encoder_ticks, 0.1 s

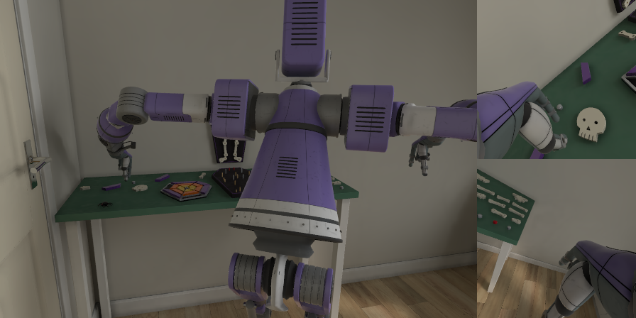R joints 116 113 -91 129 84 -50 8, 360 -406 160, 0 0 -100, 98 17 0, 72, tips 15 -12 123, 15 106 124, 6 44 74, -10 40 66. L joints 104 114 -110 71 143 -32 -54, 222 720 57, 2 -1 -100, -94 -34 -1, 13, tips 15 -27 124, 15 -66 125, 6 -44 73, -10 -40 65. Torso joints 405. Base. Camera -877 -96 469, 93 27 -25, 29 -96 1
3365,3334,1015,3519,3003,1476,2140,72,15,-12,123,15,106,124,6,44,74,-10,40,66,3233,3347,792,2855,3679,1681,1431,13,15,-27,124,15,-66,125,6,-44,73,-10,-40,65,405,0,0,2048

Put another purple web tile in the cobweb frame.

3364,3333,1014,3518,3001,1478,2141,72,15,-12,123,15,106,124,6,43,75,-10,40,66,3047,3311,849,2838,3652,1826,1725,16,15,-25,125,15,-69,125,7,-44,75,-10,-40,67,406,0,0,2048
